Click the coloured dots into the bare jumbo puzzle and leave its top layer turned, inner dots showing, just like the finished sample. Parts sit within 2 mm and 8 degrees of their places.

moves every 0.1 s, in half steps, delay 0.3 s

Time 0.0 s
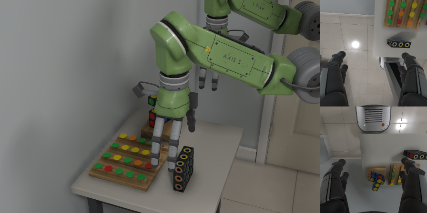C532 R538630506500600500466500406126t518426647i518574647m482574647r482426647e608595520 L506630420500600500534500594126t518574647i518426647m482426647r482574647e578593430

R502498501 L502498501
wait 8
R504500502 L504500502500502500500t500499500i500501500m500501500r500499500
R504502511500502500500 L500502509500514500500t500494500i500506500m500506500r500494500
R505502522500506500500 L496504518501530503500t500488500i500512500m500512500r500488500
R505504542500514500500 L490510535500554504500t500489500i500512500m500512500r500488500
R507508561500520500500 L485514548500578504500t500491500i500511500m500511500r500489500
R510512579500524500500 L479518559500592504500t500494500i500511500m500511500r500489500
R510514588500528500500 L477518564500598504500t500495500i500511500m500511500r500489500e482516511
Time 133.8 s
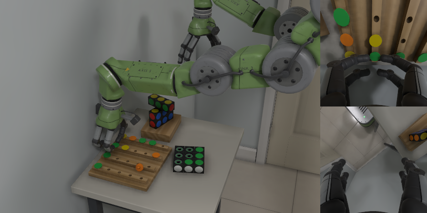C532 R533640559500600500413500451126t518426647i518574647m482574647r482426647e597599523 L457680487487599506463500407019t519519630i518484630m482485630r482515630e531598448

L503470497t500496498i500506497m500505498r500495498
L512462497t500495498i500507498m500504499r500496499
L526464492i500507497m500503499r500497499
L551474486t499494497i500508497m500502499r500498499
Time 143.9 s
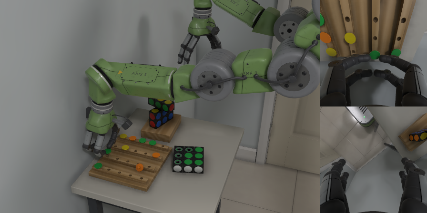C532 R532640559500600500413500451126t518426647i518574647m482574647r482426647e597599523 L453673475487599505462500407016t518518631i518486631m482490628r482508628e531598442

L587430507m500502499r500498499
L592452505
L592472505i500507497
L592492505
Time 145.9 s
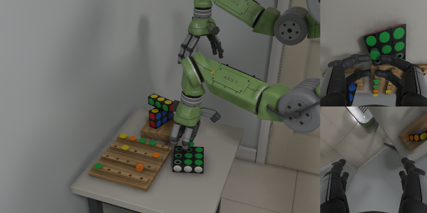C532 R533640559500600500413500451126t518426647i518574647m482574647r482426647e597599523 L514674481487599505462500407016t518518630i518486631m482488629r482511629e578609425

L497506501
L497512501
L498518499
L501516498
L501510498
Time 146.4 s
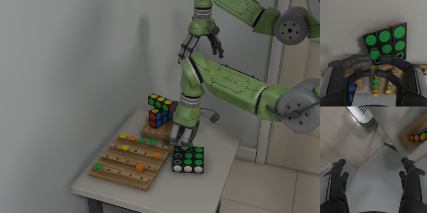C532 R533640559500600500413500451126t518426647i518574647m482574647r482426647e597599523 L513675481487599505462500407016t518518630i518486631m482488629r482511629e577609425

hold
hold
L503500499
hold
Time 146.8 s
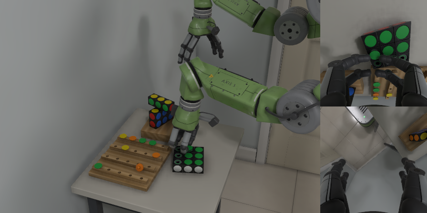C532 R533640559500600500413500451126t518426647i518574647m482574647r482426647e597599523 L513678481487599505462500407016t518518630i518486631m482488629r482511629e577610425

Li500503499
L501500498t500499500i500501500
Lt500501500i500499500
Lt500502500i500498500m500498500r500502500
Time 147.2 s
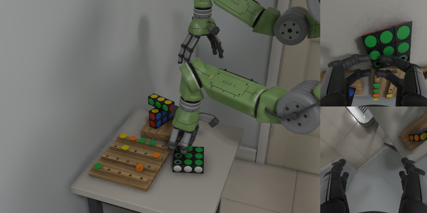C532 R533640559500600500413500451126t518426647i518574647m482574647r482426647e597599523 L513679481487599505462500407016t518518630i518486631m482488629r482511629e577610425

Lt500503500i500498500m500497500r500503500
Lt500503500i500497500m500496500r500504500
Lt500505500i500494500m500493501r500508501
Li500493500m500493501r500509501
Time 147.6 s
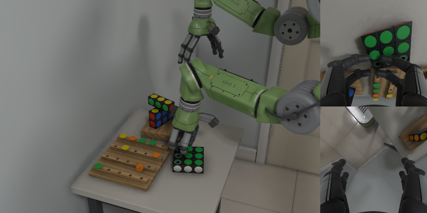C532 R533640559500600500413500451126t518426647i518574647m482574647r482426647e597599523 L513679481487599505462500407019t518519630i518485631m482487629r482512629e577610425

L501496498t500502500i500495500m500494501r500507501
L499492493497500501500r500504501
L495490487497500503500t500499500m500498501
L492492479494500504500
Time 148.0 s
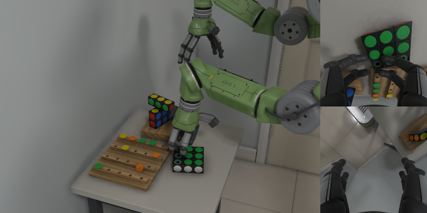C532 R533640559500600500413500451126t518426647i518574647m482574647r482426647e597599523 L513679481487599505462500407030t518524630i518479631m482480630r482520630e577610425

L491496476494500504500
L494506484495500502500r500501500
L499516493
L501520498
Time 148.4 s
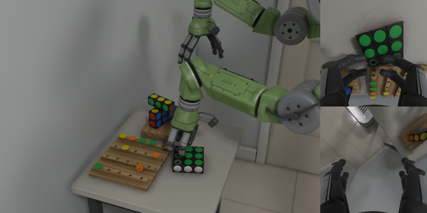C532 R533640559500600500413500451126t518426647i518574647m482574647r482426647e597599523 L511677478485599502462496408030t518523630i518477631m482477631r482522630e577610425

L501520498
Li500498503
hold
Li500497504
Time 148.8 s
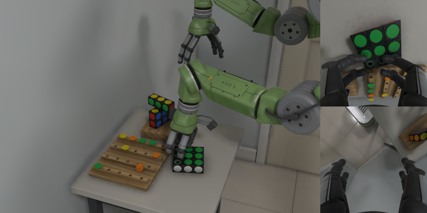C532 R533640559500600500413500451126t518426647i518574647m482574647r482426647e597599523 L511679477485599501462495408029t518523630i518479628m482477631r482523630e577610425

Lt501500502i500497505
Li500496506
L502504496
L503496495i500496506
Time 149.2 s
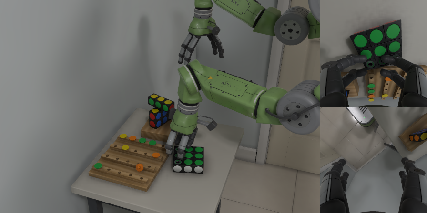C532 R533640559500600500413500451126t518426647i518574647m482574647r482426647e597599523 L511679477486599501462495408028t518523629i518479628m482477631r482523630e577610425

L498486495i500495505
L487480494i500495504
L464480492t499500499i500497502
L438486487502500501500i500502498
